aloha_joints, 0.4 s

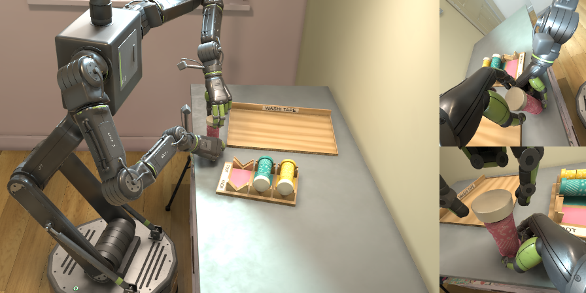R joints 33 29 -78 114 2 -46 105, 364 87 14, -6 72 -70, 100 8 0, 29, tips 15 15 124, 14 75 125, 6 45 63, -10 43 56, -22 42 51. L joints 109 49 -125 133 59 -34 40, 360 91 130, 1 0 -100, -54 84 0, 62, tips 15 -8 124, 24 -85 126, 7 -85 126, -10 -40 66, -21 -39 60. Torso joints 406. Base. Camera 646 -1458 1081, -14 82 -56, 98 20 5
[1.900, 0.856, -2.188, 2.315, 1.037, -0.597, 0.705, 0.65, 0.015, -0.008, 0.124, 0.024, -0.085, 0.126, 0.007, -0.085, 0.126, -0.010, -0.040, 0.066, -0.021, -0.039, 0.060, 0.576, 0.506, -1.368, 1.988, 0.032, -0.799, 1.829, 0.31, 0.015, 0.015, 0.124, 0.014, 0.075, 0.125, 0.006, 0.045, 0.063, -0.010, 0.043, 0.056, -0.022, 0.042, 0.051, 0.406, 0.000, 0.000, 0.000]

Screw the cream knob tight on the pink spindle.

[1.705, 0.747, -1.979, 2.439, 0.712, -1.217, 1.566, 0.65, 0.014, -0.009, 0.124, 0.023, -0.086, 0.126, 0.007, -0.085, 0.125, -0.010, -0.040, 0.066, -0.021, -0.039, 0.059, 0.573, 0.505, -1.369, 1.982, 0.028, -0.795, 1.829, 0.15, 0.014, 0.045, 0.116, 0.019, 0.045, 0.116, 0.006, 0.045, 0.063, -0.011, 0.042, 0.056, -0.022, 0.042, 0.051, 0.407, 0.000, 0.000, 0.000]
